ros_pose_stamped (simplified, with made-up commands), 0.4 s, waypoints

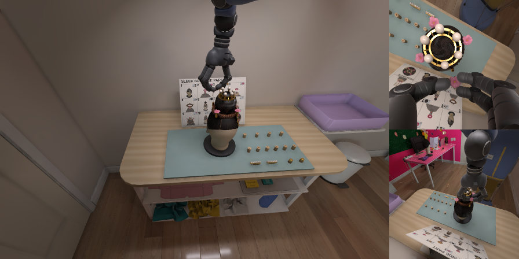R 792 56 329, -8 7 -99, -59 80 10, 11, tips 0 -19 159, 15 14 160, -15 15 160. Base. Camera 140 14 657, 73 15 -66, 20 -98 0
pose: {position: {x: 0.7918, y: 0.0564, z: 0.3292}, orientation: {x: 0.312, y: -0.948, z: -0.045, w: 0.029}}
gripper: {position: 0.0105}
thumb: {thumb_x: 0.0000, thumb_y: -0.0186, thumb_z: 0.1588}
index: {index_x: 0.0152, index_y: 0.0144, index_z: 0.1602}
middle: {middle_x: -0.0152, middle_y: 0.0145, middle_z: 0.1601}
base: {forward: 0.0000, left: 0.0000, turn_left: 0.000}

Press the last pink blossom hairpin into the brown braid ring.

pose: {position: {x: 0.7898, y: 0.0571, z: 0.3221}, orientation: {x: 0.310, y: -0.949, z: -0.045, w: 0.028}}
gripper: {position: 0.0000}
thumb: {thumb_x: 0.0000, thumb_y: -0.0133, thumb_z: 0.1559}
index: {index_x: 0.0152, index_y: 0.0106, index_z: 0.1585}
middle: {middle_x: -0.0152, middle_y: 0.0108, middle_z: 0.1585}
base: {forward: 0.0000, left: 0.0002, turn_left: 0.000}
